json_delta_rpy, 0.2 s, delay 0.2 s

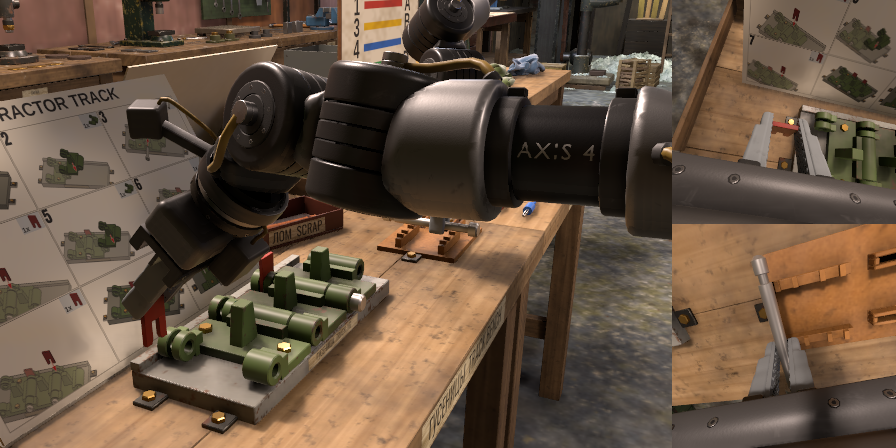R 328 -336 54, 4 10 -99, -40 -91 -10, 11. L 607 92 135, 61 -27 -74, -40 -92 0, 25. Base. Camera 427 618 380, 5 -94 -33, -100 -5 0

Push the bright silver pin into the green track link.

{"right": {"position": {"x": -10.6, "y": 46.5, "z": 1.6}, "rotation": {"roll": 1.5, "pitch": -0.8, "yaw": 0.0}, "grip": 0.00}, "left": {"grip": 0.09}}
